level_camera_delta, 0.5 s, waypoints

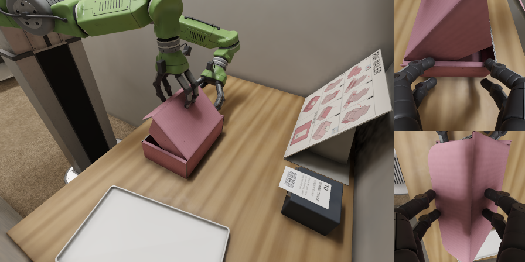R -52 358 535, 10 99 -5, 85 -11 -51, 74, tips 18 -44 147, 18 46 147, -18 46 146, -18 -41 147. L 33 443 620, -37 68 -63, -86 1 51, 76, tips 18 46 146, 18 -46 146, -18 -46 147, -18 46 147. Base. Camera 1318, 2 68 73, 100 -3 0

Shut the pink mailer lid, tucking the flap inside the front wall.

R501506499496500493482t500502500i500495500m500494500r500508499 L501502499500500500507t498500500i500494501m500500500r500500500 B500500500
